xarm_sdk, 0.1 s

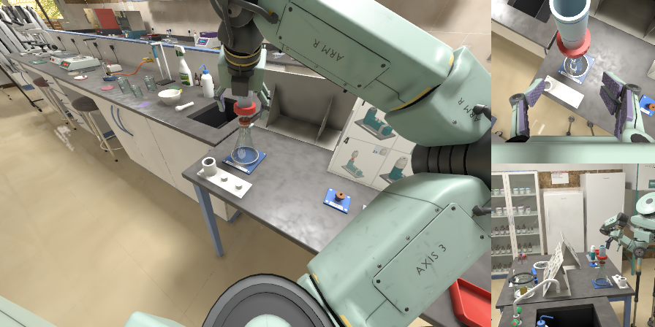R 625 158 260, 46 17 -87, 22 -97 -7, 95. Base. Camera 235 25 447, 70 22 -68, 30 -95 0
arm.set_servo_cartesian([625.4, 157.9, 260.2, -175.6, -28.7, 10.8])
arm.set_gripper_position(671)
base.move(0.0, 0.0, 0.0)

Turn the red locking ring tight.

arm.set_servo_cartesian([612.3, 152.6, 271.2, -173.6, -37.2, 9.7])
base.move(0.0, -0.1, 0.0)
